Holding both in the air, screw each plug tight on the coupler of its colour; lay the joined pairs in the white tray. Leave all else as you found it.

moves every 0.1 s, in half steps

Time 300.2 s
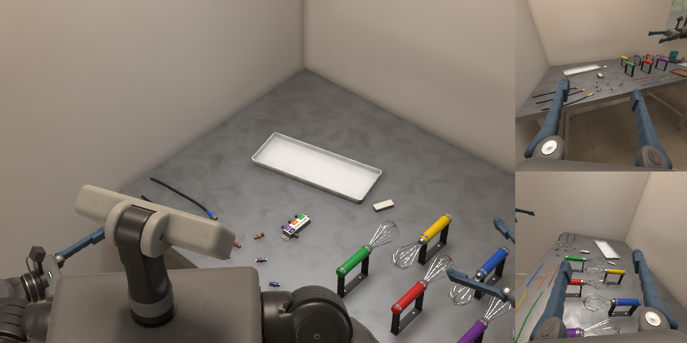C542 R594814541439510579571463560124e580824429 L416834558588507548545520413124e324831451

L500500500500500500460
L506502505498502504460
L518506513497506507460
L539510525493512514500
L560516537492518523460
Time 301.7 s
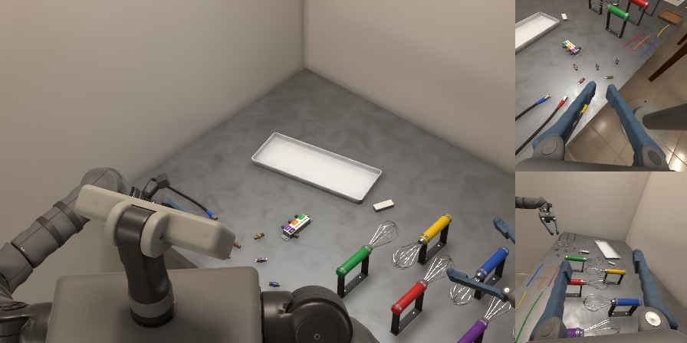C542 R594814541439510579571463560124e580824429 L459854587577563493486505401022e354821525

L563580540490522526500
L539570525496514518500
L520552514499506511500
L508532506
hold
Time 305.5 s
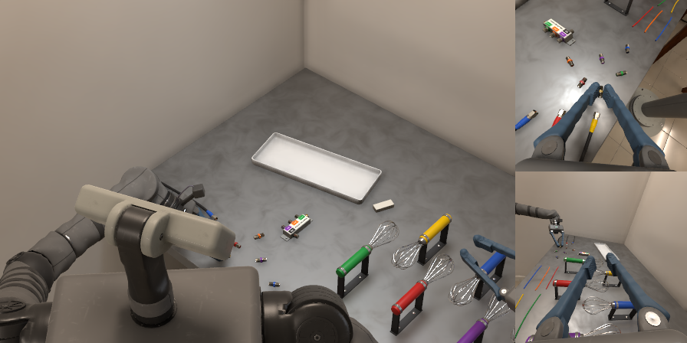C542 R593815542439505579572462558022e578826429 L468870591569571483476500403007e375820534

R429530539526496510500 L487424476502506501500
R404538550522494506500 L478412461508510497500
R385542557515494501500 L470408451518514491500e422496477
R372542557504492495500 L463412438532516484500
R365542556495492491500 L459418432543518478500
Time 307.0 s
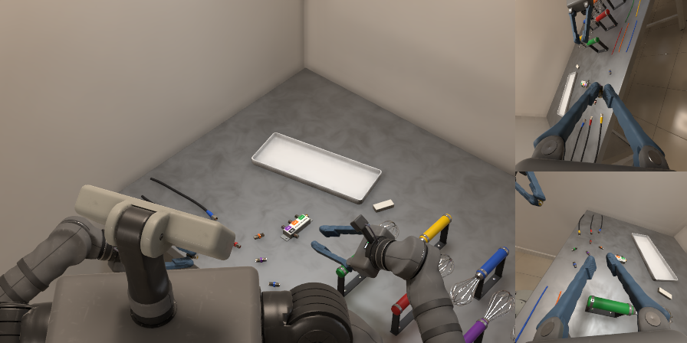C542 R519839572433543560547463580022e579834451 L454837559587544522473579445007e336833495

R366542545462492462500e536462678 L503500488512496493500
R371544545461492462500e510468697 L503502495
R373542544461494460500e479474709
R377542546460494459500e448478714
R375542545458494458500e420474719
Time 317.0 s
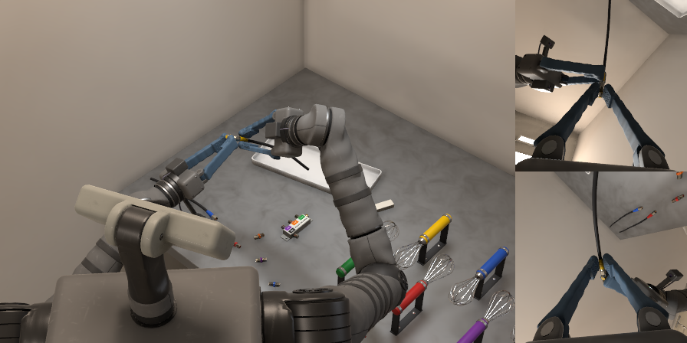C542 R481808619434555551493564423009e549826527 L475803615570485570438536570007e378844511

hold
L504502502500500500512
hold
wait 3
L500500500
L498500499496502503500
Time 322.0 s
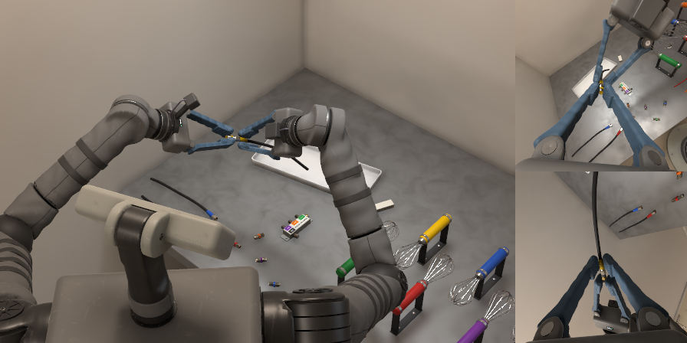C542 R481808619433555551494564423009e549826527 L475802614573555539514544411008e367801542

hold
hold
R496498498 L500500500514510507500
R493496497 L500500500539528520500e504506500
R487492494 L500500500564548532500
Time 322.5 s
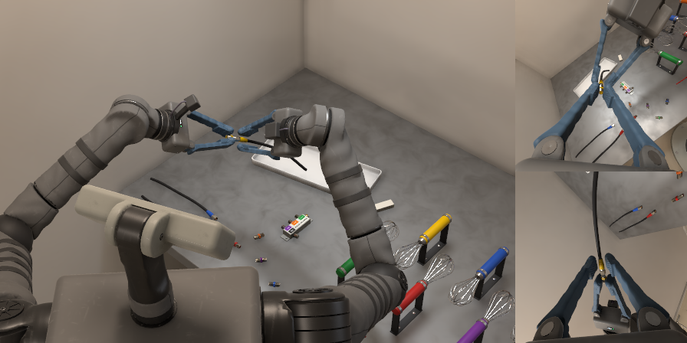C542 R481808619433555551494564423017e549826527 L475802614573555540509550414008e367801542

R486490493 L500500500580560542500
R486492493e503494504 L500500500573554538500
L500500500550536526500
hold
hold
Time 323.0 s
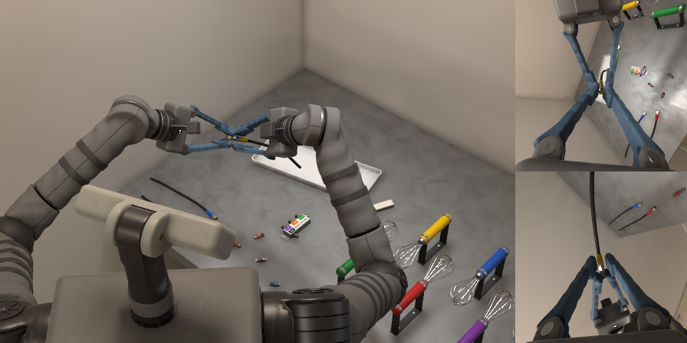C542 R479806618433555551494564423017e549825527 L475802614574555540473578443008e367801541

hold
hold
hold
R500500500500500500483
hold
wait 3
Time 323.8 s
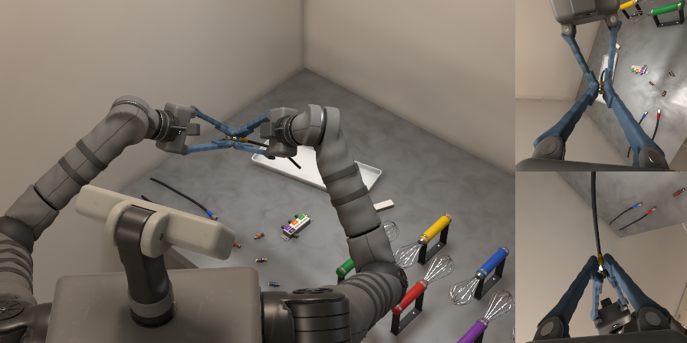C542 R479806618433555551494564423010e549825527 L475802614574555540472578444008e367802541

R500500500
hold
hold
L499498502517514510500
L500498500551538528500
L500500500583562543500
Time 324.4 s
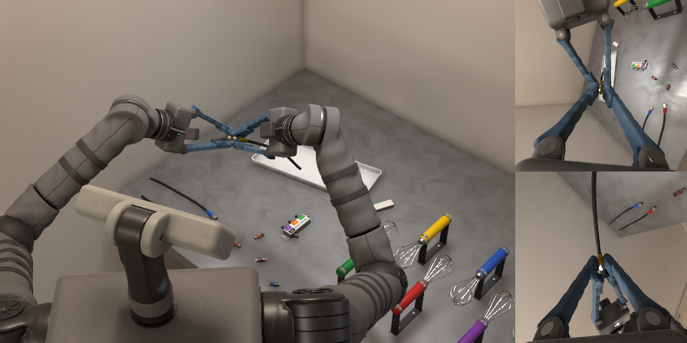C542 R478806618433555551493564423010e549825527 L475802614573555539461582458008e367801541

L500500500603576555500
L500500500612582559500
L499500502615584561500
L500500500617586561500
L499500502617586561500
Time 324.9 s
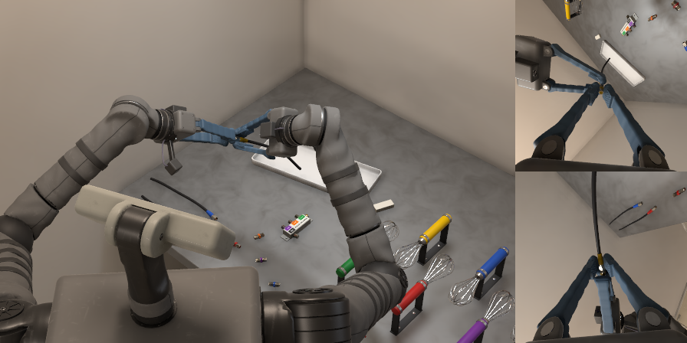C542 R478806618433555551494564423010e549825527 L475802614574555540432557547008e367801541

L500500500617586561500
L500500500616586563500
L500500500616586563500
L500500500616586563500
L499500502617586561500
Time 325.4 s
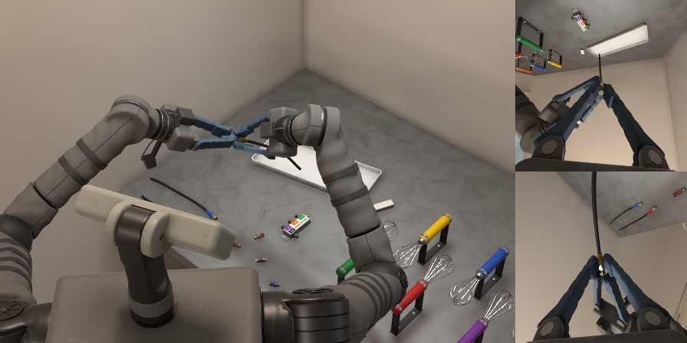C542 R478806618433555551494564423010e549825527 L475802614573555540469475592008e367800542

L499500502617586561500e503504499
L499500502617586561500e503506499
L499500502617586561500
L500500500617586561500
L500500500617586561500
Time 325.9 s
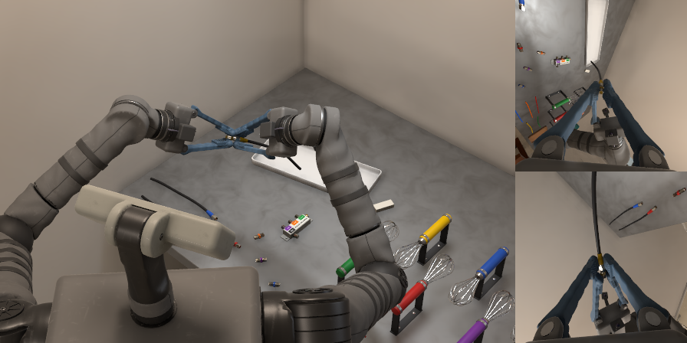C542 R478806618433555551494564423010e549825527 L475802615574555540537418545008e367801541

L500500500617586561500
L500500500617586561500
L500500500617586561500
L499500502617586561500
L499500502617586561500
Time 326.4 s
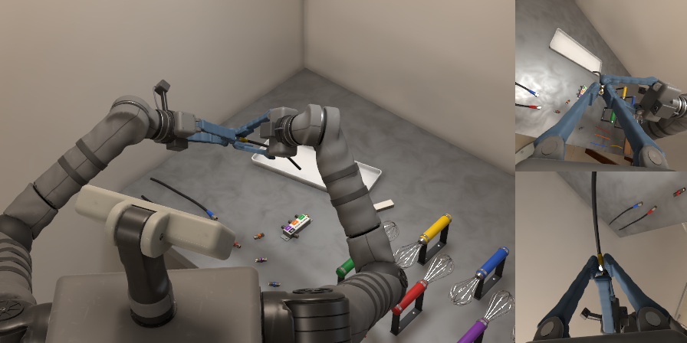C542 R478806618433555551494564423010e549825527 L475802614574555540568444452008e367801541

L501500503617586561500
L500500500599572553500
L500500500565548535500
hold
hold
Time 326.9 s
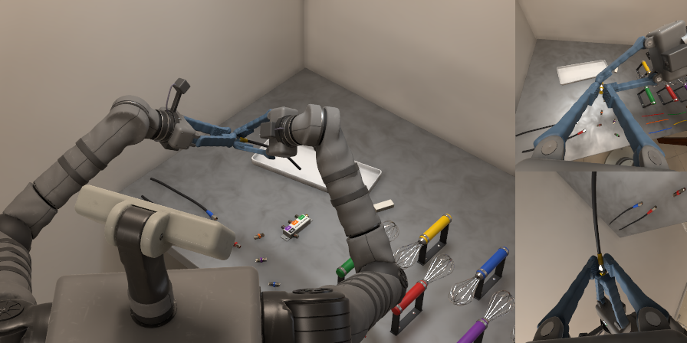C542 R478806618433555551494564423010e549825527 L475802614574555540550496413008e367800542

hold
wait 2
L499500502498498499510
L500500500489492495509
L500500500459470479500
L500500500426444461500
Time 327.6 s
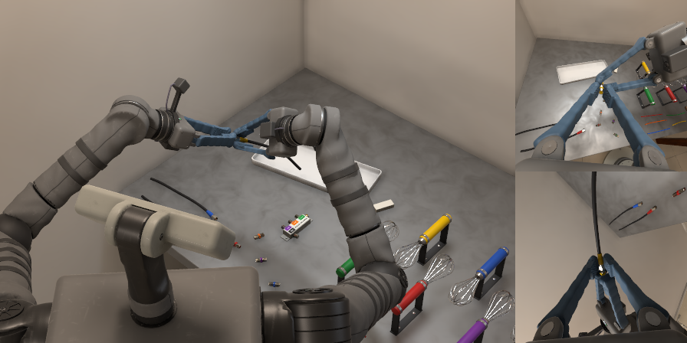C542 R478806618433555551494564423010e549825527 L475802614574555540553491416008e367800542

L500498500399426446500e504506500
L502500501387416440500
L502500501381412438500
L500500500381410438500
L500500500379410437500
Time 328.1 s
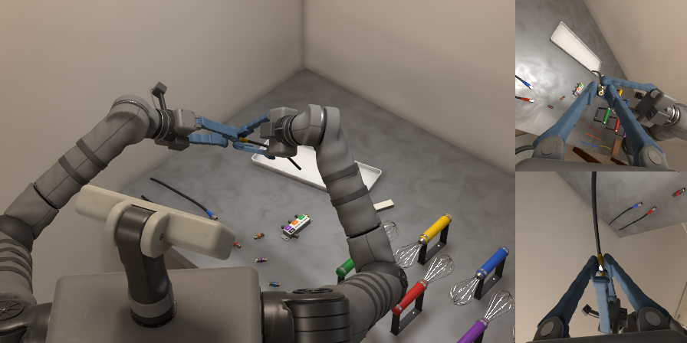C542 R478806618433555551494564423010e549825527 L475802615574555540565426482017e367801542

L500500500379410437500
L500500500380410435500
L500500500379410437500
L500500500379410437500
L500500500379412437500
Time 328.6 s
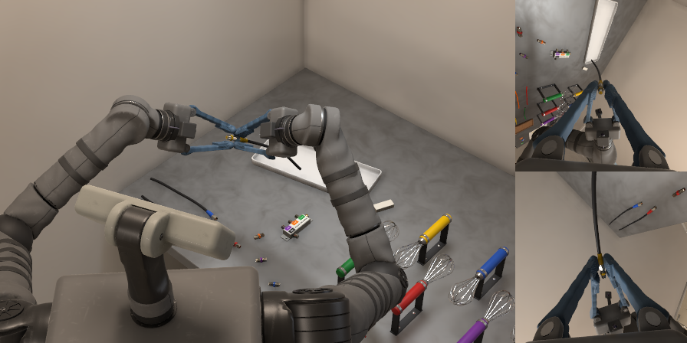C542 R479806618433555551494564423010e549825527 L475802615573555540513431571017e367801542

L500500500380412435500
L500500500380410435500e503506499
L500500500379410437500e504506500
L500500500379410437500
L500500500379410437500
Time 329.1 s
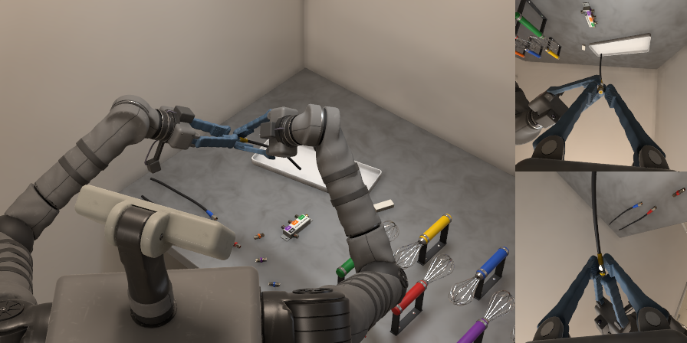C542 R479806618433555551494564423010e549825527 L475802615573555540447510584017e367801542

L500500500379410437500
L500500500380410435500
L500500500380410435500
L500500500380410435500
L500500500380412435500
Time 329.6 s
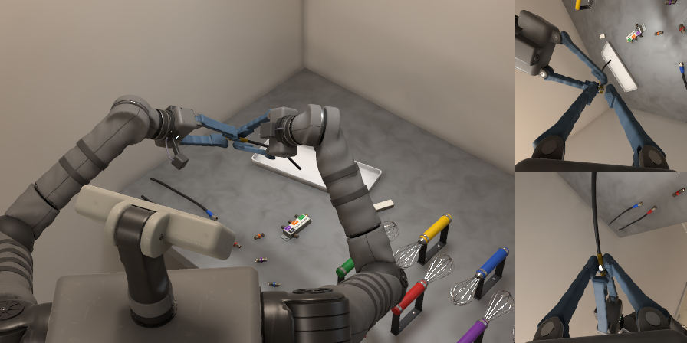C542 R478806618433555551494564423010e549825527 L475802615573555540438578507017e367801541

L500500500380412435500
L500500500380412435500
L500500500379410437500
L500500500385414439500
L500500500415436456500
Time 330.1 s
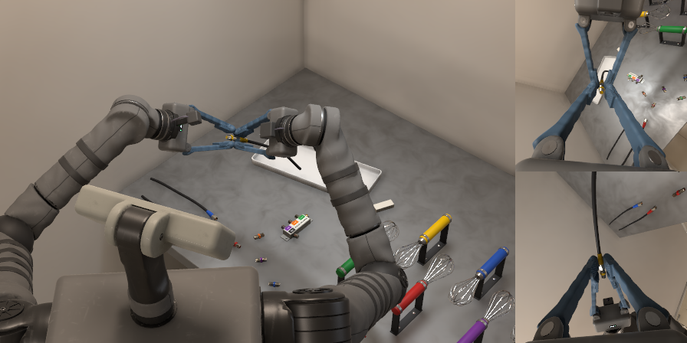C542 R479806618433555551494564423010e549825527 L475802615573555540495563423017e367801542

hold
L500500500479484488500
hold
hold
hold
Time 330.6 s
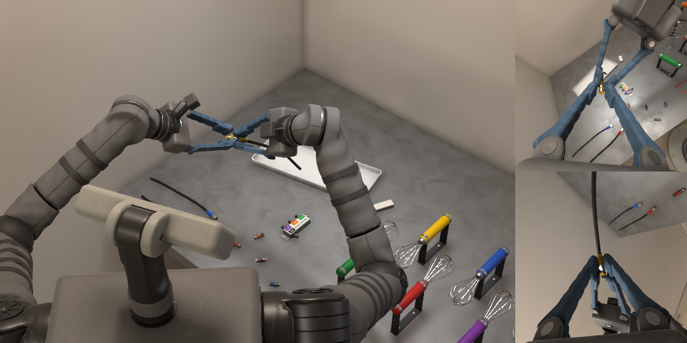C542 R479806618433555551494564423010e549825527 L475802615573555540515544412017e367801541

L499498497502502501483
L500498496510508507500
L500498496541530521500
L501498498574556539500
R500500500 L500498500601576554500
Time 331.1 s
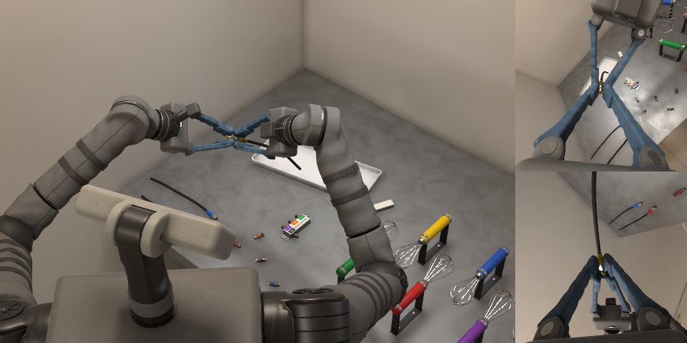C542 R479806618433555551494564423010e549825527 L475802614573555540494564423008e367801541

L500498500613584562500e504502500
L500498500618588564500
L500500500619590562500
L500500500621590563500
L500500500621590563500
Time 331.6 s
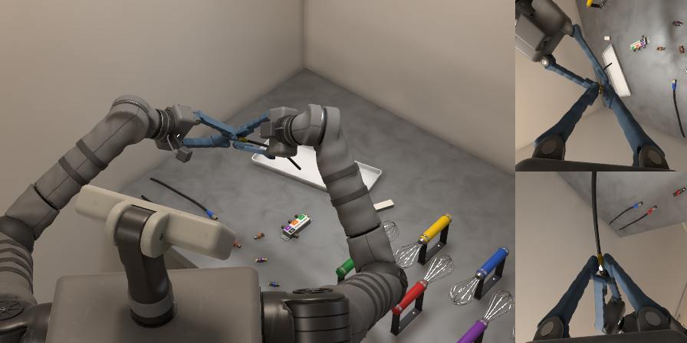C542 R478806618433554551494564423010e549825527 L475802614574555540438578507008e367801541

L500498500621590563500
L500498500620588565500
L500498500620588565500
L500498500621588563500
L500500500621590563500
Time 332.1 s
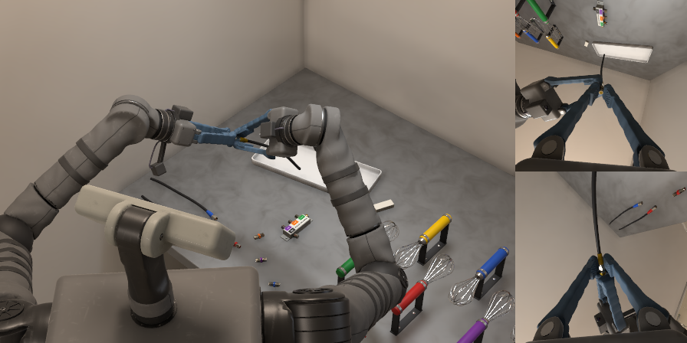C542 R479806618433554551494564423010e549825527 L475802614573555540447510584008e367801542

L500500500621590563500
L500500500621590563500
L500498500622590564500
L500498500622590564500
L500498500621588563500
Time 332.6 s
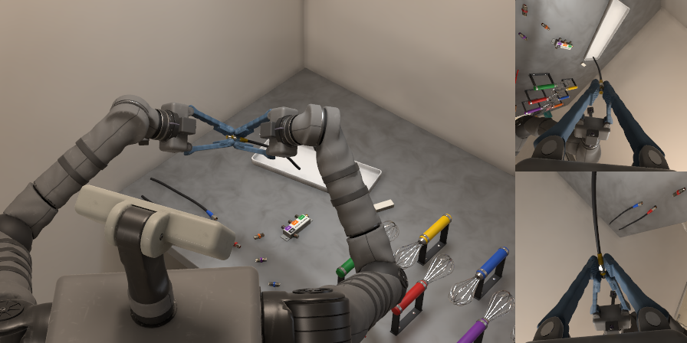C542 R479806618433554551494564423010e549825527 L475802614574555540513431571008e367800542

L500500500621588563500
L500500500621588563500e503504499
L500500500621590563500e503504499
L500500500621590563500e503504499
L500498500621590563500
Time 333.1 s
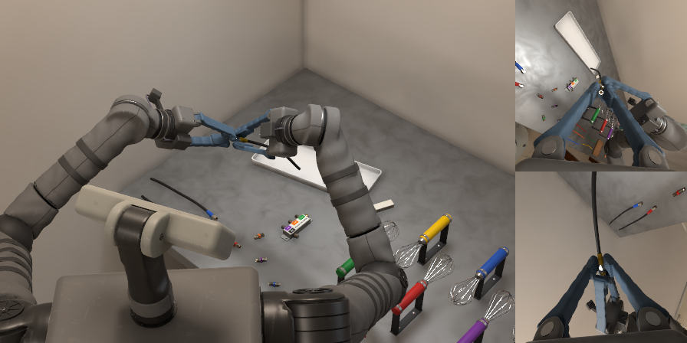C542 R478806618433555551494564423010e549825527 L475802614574555539565426482008e367801542

L500498500621590563500
L500498500621590563500
L500500500615586561500
L500500500585562544500
L500500500552536526500
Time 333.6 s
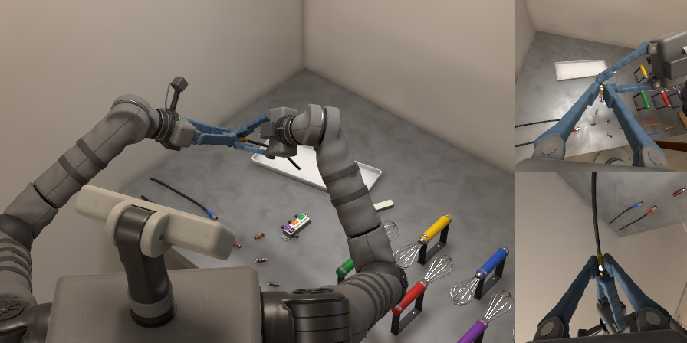C542 R479806618433554551494564423010e549825527 L475802614573555540553490416008e367800542

hold
hold
hold
hold
L500500500496498498510
L500500500489492495509
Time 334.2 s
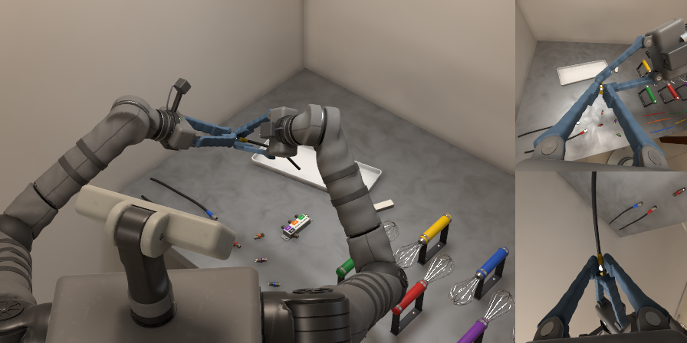C542 R478806618433555551494564423010e549825527 L475802614573555540550497413008e367801542

L500500500459470479500
L500498500426446461500
L500500500399426446500
L500500500387416440500
L500500500383412439500
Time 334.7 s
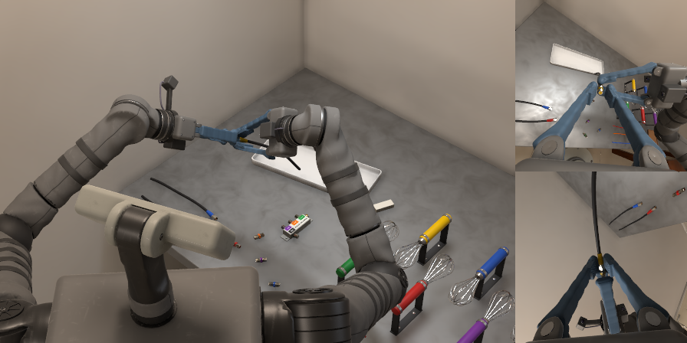C542 R478806618433555551494564423010e549825527 L475801614574555540567449446017e367800542

L500500500381410438500
L500500500379410437500
L500500500380410435500e503506499
L500500500380410435500e504508497
L500500500379410437500
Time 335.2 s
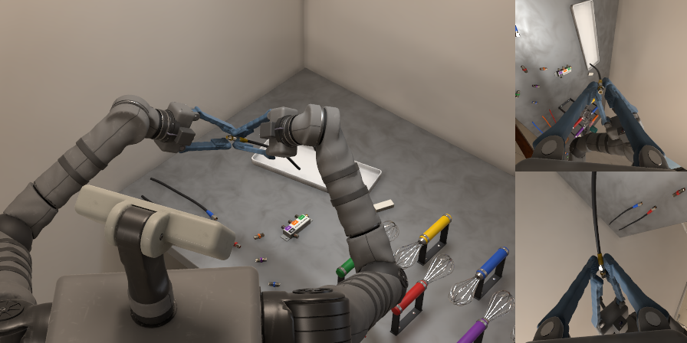C542 R478806618433555551494564423010e549825527 L475801614573555540540417540017e367801542

L500500500379410437500
L500500500379410437500
L500500500379410437500
L500500500380412435500
L500500500380412435500
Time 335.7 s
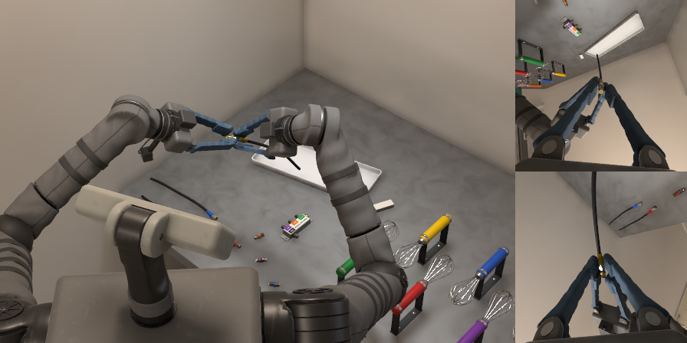C542 R478806618433555551494564423010e549825527 L475801614573555540470474592017e367801542

L500500500380410435500
L500500500379410437500
L500500500379410437500
L500500500379412437500
L500500500379412437500e504506500
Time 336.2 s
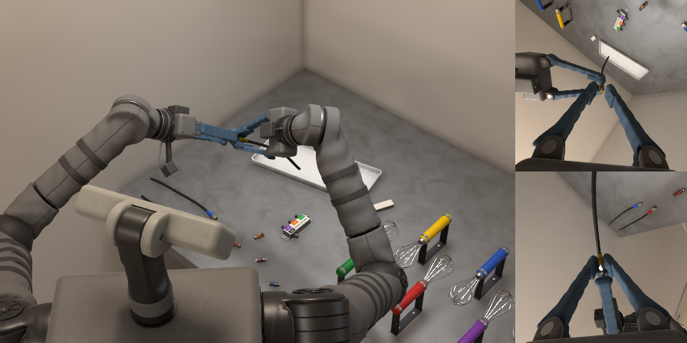C542 R478806618433555551494564423010e549825527 L475801614573555540432558545017e367800542

L500500500380410435500
L500500500380410435500
L500500500380410435500
L500500500379410437500
L500500500379412437500
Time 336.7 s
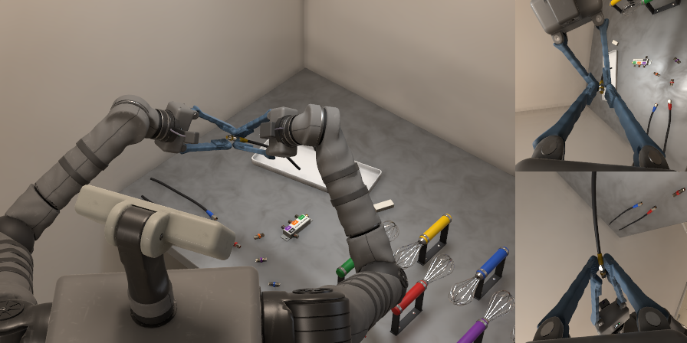C542 R478806618433555551494564423010e549825527 L475802614573555540467580450017e368801541

L500500500385416439500
L500500500416436454500
hold
hold
hold
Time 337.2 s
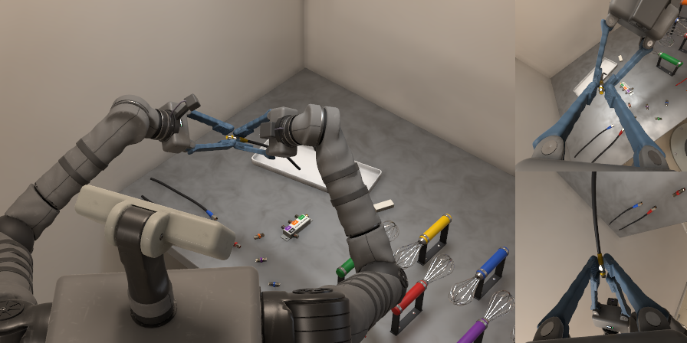C542 R478806618433555551494564423010e549825527 L475801614574555540514546412017e367801541

hold
hold
L500500500502502501483
L500500500510508507500
L500500500540530523500
L500500500574556539500
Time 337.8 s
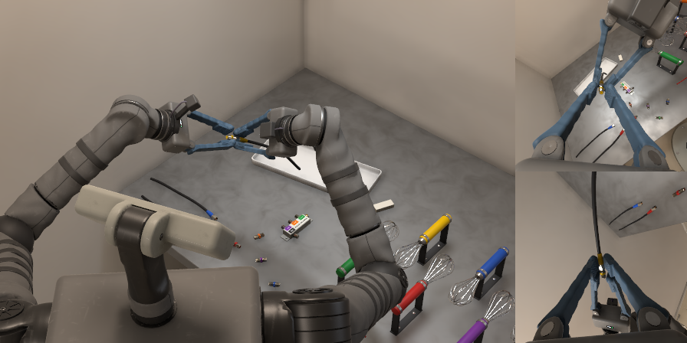C542 R478806618433555551494564423010e549825527 L475802614573555540509550414017e367801542

L501500498601576554500
L500500500613584560500
L500500500617588561500
L500500500619588562500
L499500502620590565500
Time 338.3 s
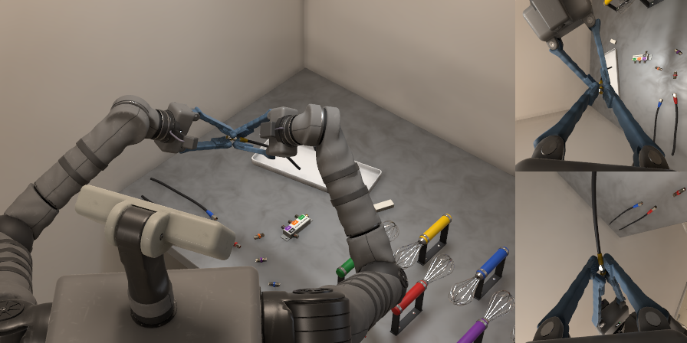C542 R478806618433555551494564423010e549825527 L475802614574555540450584478008e367801541

L500500500620590565500e504502500
L500498500620590565500
L500498500621590563500
L500498500621590563500
L500498500621590563500
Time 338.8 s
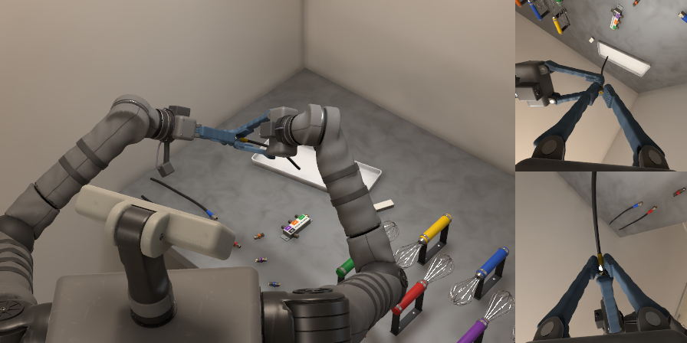C542 R478806618433554551494564423010e549825527 L475802614573555539436536568008e368801542

L502498501621590563500
L502498501621590563500
L500500500621590563500
L500500500621590563500
L500500500621590561500
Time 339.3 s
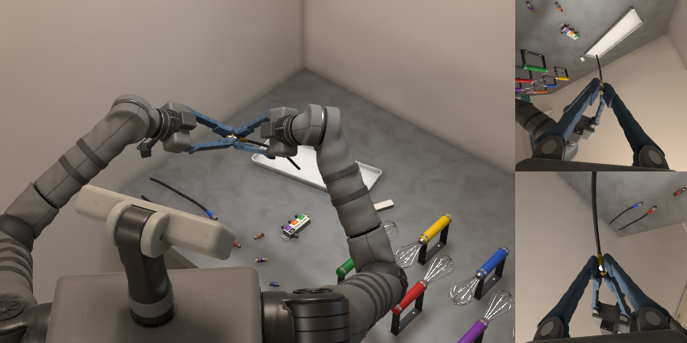C542 R479806618433554551494564423010e549825527 L475802614573556539492450586008e367801542

L500498500621590561500
L500498500621590563500
L500498500621588563500
L500500500622588564500
L500500500621590563500
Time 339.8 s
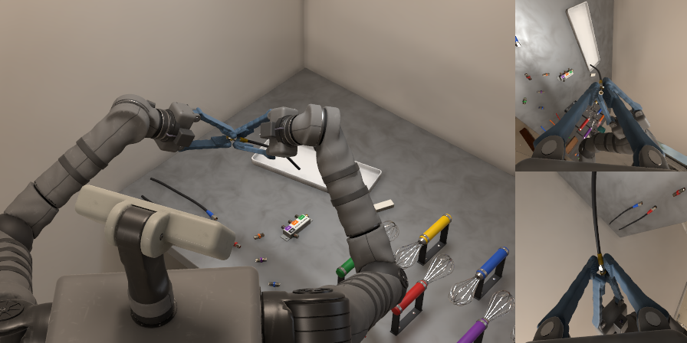C542 R479806618433554551494564423010e549825527 L475802614573555540556418512008e367800542

L500500500621590563500
L500500500621590563500
L500500500621590563500
L500500500615586561500
L500500500585564544500
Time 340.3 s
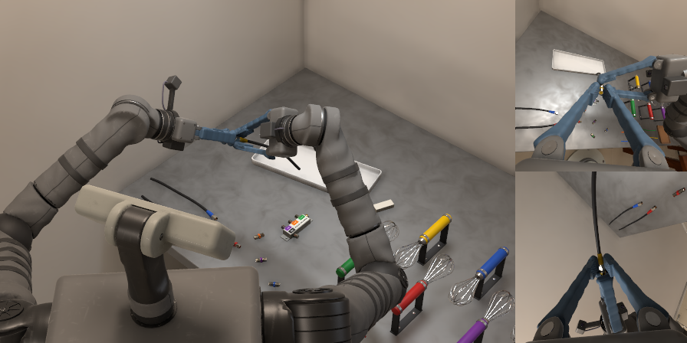C542 R478806618433555551494564423010e549825527 L475802614573555540561473425008e367800542

hold
L500500500522516510500
hold
hold
hold
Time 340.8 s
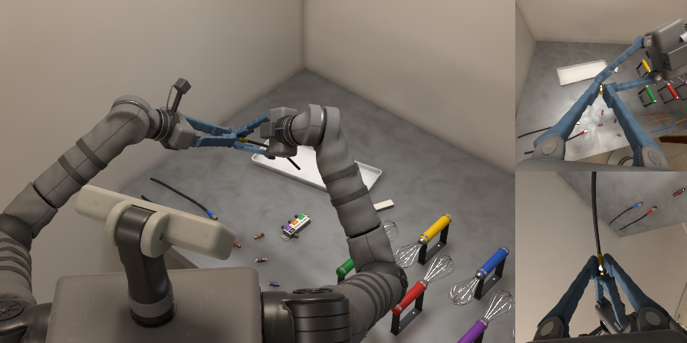C542 R478806618433555551494564423010e549825527 L475802614574555540549497413008e367800542

L500500500498498499510
L500500500489492495509
L500500500459470479500
L500500500426444461500e504506500
L500500500399424446500
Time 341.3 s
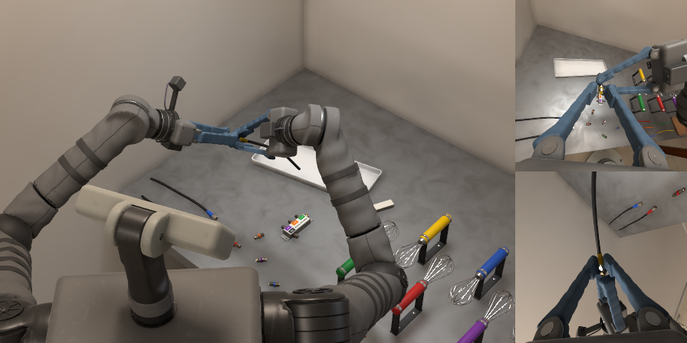C542 R478806618433555551494564423010e549825527 L475802614574555540561472426017e367800542

L500500500387416440500
L500500500383412439500
L500500500381412438500
L500500500379410437500
L500500500379410437500
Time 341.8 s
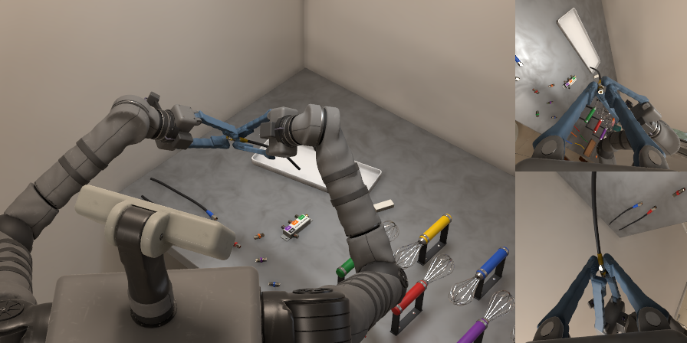C542 R478806618433555551494564423010e549825527 L475802614574555540556418511017e367801542

L500500500379410437500
L500500500379410437500
L500500500379410437500
L500500500380410435500
L500500500380410435500
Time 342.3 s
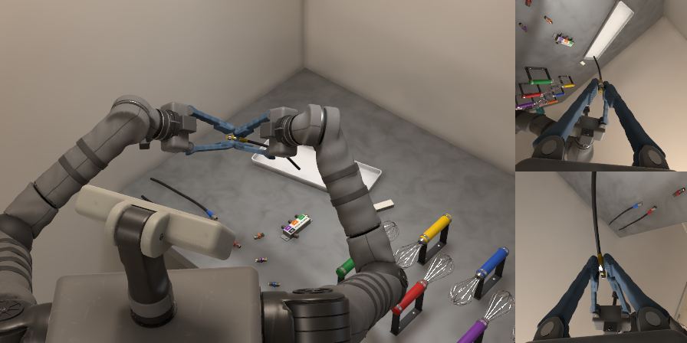C542 R478806618433555551494564423010e549825527 L475802614573555540491449586017e367800542

L500500500380410435500e504506500
L500500500379410437500e504506500
L500500500379412437500
L500500500379412437500
L500500500379410437500
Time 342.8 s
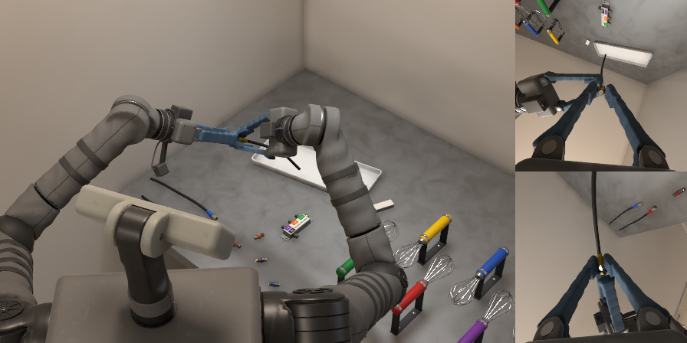C542 R478806618433555551494564423010e549825527 L475802614573555540436535569017e368801542

L500500500379410437500
L500500500380410435500
L500500500380410435500
L500500500380410435500
L500500500380410435500
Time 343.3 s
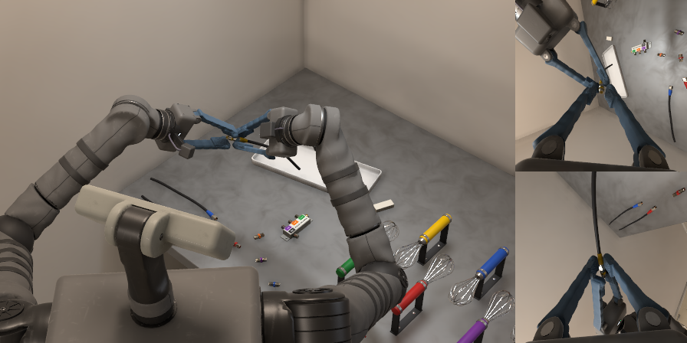C542 R478806618433555551494564423010e549825527 L475802614573555540449583478017e367801542

L500500500379410437500
L500500500379410437500
L500500500385416439500
L500500500416438454500
L500500500451462473500
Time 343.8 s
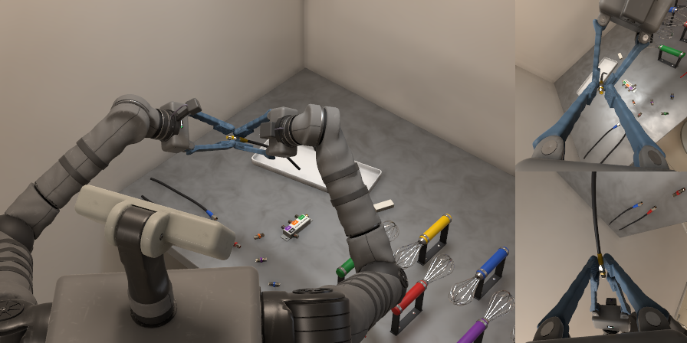C542 R478806618433555551494564423010e549825527 L475802614574555540509550414017e368801542

hold
L500500500493494497500
L500500500
hold
L500500500500500500483
L500500500504502502500
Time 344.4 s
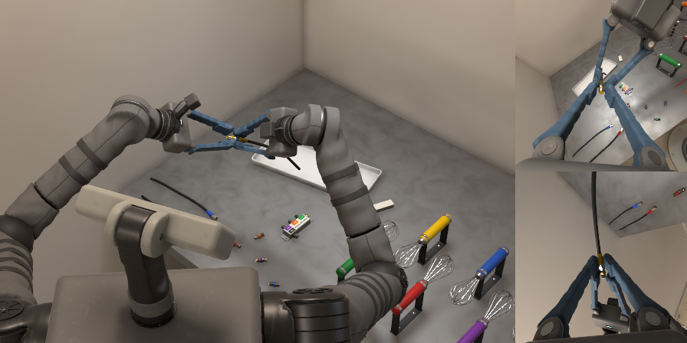C542 R478806618433555551494564423010e549825527 L475802614573555540514545412017e367801542

L500500500511508505500
L500500500541530521500
L500500500573556538500e504506500
L500500500601576554500
L500500500613584560500
